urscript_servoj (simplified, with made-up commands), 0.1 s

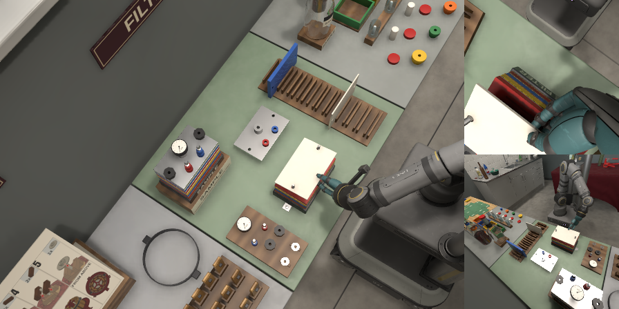R joints 39 -8 96 123 -36 52 -90, 361 216 912, 93 -23 -29, -30 0 -95, 0, tips 14 37 103, 19 49 105, 2 48 106. Torso joints 430. Base. Camera 220 682 2215, 28 -28 -92, -83 -56 -8
servoj([0.6864, -0.1309, 1.6701, 2.1452, -0.6235, 0.9076, -1.5777])
rq_move(255)
set_thumb([0.014, 0.037, 0.103])
set_index([0.019, 0.049, 0.105])
set_middle([0.002, 0.048, 0.106])
set_torso([0.430])
set_base([0.000, 0.000, 0.0000])

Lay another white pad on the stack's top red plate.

servoj([0.8088, -0.1449, 1.7655, 2.1279, -0.5499, 0.8978, -1.6516])
rq_move(254)
set_thumb([0.015, 0.047, 0.099])
set_index([0.018, 0.042, 0.103])
set_middle([0.003, 0.045, 0.104])
set_base([0.000, 0.000, 0.0001])
